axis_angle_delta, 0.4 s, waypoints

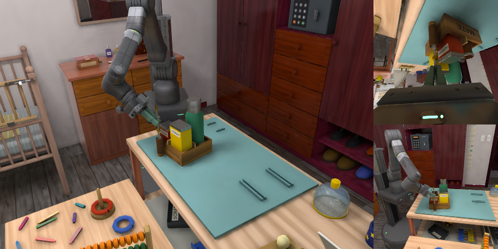R 586 -84 945, 38 66 -64, -87 50 0, 6. Camera 1601 -97 1468, -87 11 -47, 15 99 -4

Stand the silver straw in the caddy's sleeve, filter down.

position: 0.0 0.0 -4.3; rotation: -0.65 0.13 -0.75 0.1; gripper: 0.0
